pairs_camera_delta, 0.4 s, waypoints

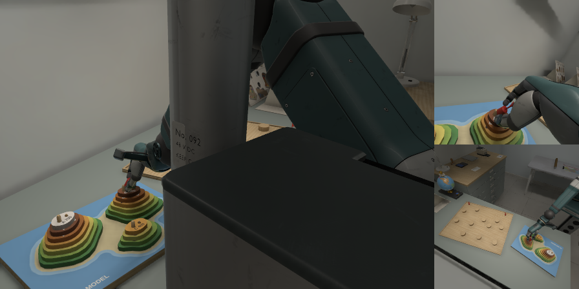R -202 84 872, -47 74 48, -13 -60 79, 14, tips 15 27 125, 15 67 126, 7 43 74. Base. Camera 541, 3 -91 -40

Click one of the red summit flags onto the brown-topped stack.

position x=+0 y=+0 z=+0 rotation rx=+0.0 ry=+0.2 rz=+0.0 grip=-10 thumb thumb_x=+0 thumb_y=+7 thumb_z=+0 index index_x=+1 index_y=-6 index_z=+0 middle middle_x=+0 middle_y=+0 middle_z=+0 | base forward=+0 left=+0 turn_left=+0.0
